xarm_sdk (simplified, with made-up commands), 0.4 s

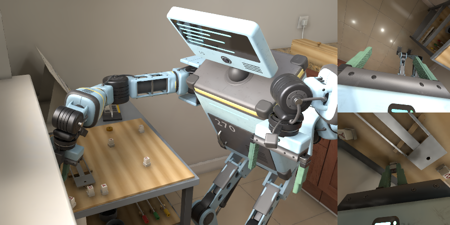R 702 -241 40, 15 -14 -98, -56 80 -20, 15. L 420 323 229, 0 0 -100, 0 -100 0, 110. Base. Camera 1056 626 697, -62 -65 -43, -74 68 3
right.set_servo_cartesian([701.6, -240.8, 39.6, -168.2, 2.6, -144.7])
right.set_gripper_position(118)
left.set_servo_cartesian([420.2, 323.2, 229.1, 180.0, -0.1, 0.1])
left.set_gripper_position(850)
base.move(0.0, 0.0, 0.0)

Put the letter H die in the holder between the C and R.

right.set_servo_cartesian([700.1, -243.0, 61.9, -168.2, 2.5, -144.8])
right.set_gripper_position(0)
left.set_servo_cartesian([420.5, 323.1, 229.0, 180.0, 0.0, 0.1])
